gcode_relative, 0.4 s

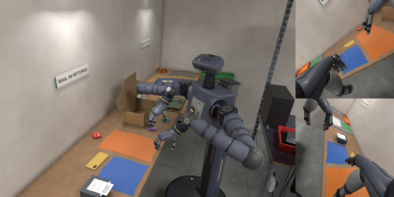R 379 -18 1042, 0 0 -100, 97 26 0, 96, tips 15 -12 123, 21 106 124, 4 106 125, -13 107 122, -28 104 102. L 443 214 1042, 0 0 -100, -82 57 0, 52, tips 15 -13 124, 21 -80 125, 4 -81 125, -12 -81 122, -28 -83 109. Base. Camera 891 1037 1742, -35 -84 -41, -93 37 3

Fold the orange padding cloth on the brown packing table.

T2 G91 G1 X-0.4 Y0.2 Z-0.2 A0.0 B0.0 C0.0 S52.0
M100 (base) 0.0 0.0 -13.1
